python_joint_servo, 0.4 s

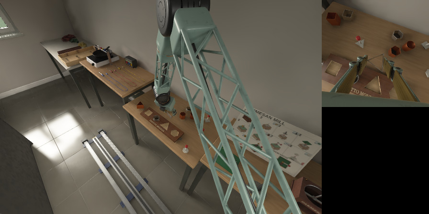R joints -31 55 107 -89 19 -46, 813 346 85, 42 -12 -90, -28 -96 0, 64. Torso joints 159. Base. Head 14 45. Camera 59 230 889, 69 18 -70, 25 -97 0
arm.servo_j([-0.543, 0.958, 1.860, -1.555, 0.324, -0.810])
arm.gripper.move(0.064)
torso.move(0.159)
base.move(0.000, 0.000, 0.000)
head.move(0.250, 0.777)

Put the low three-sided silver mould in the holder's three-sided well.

arm.servo_j([-0.587, 0.920, 2.017, -2.037, 0.301, -0.457])
arm.gripper.move(0.057)
